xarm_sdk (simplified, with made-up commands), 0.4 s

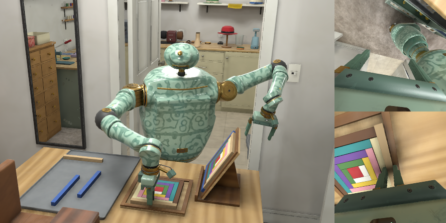R 608 -246 37, 0 0 -100, 91 -41 0, 16. L 259 361 111, -22 -15 -96, -21 -96 19, 110. Base. Camera 1760 -455 806, -92 21 -33, 22 98 2
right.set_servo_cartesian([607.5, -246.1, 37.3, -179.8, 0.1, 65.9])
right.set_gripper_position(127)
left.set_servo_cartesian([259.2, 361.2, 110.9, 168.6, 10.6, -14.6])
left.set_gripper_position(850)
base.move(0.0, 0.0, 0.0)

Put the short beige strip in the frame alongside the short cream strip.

right.set_servo_cartesian([607.1, -247.6, 39.3, -179.8, 0.1, 65.9])
right.set_gripper_position(220)
left.set_servo_cartesian([259.1, 361.3, 110.9, 168.6, 10.6, -14.6])
base.move(0.1, -0.2, 0.0)
